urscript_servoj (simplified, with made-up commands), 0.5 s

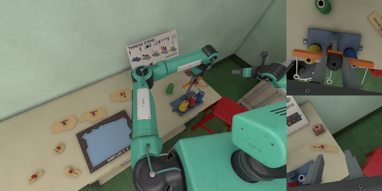R joints 28 73 -12 131 -121 80 43, 544 -399 307, 70 1 -71, 1 -100 0, 41. L joints 89 -3 -83 76 -93 97 99, 565 -148 238, 0 1 -100, 34 -94 -1, 27. Torso joints 651. Base. Camera 51 298 913, 54 -13 -83, -16 -99 5
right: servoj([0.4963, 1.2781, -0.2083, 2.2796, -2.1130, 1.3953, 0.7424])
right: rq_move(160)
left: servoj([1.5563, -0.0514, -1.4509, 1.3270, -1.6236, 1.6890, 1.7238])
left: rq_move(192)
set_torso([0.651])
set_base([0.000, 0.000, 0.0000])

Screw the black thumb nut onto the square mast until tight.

left: servoj([1.5676, -0.0498, -1.4686, 1.3251, -1.6026, 1.6737, 0.6147])
left: rq_move(255)
set_base([0.000, 0.000, -0.0001])
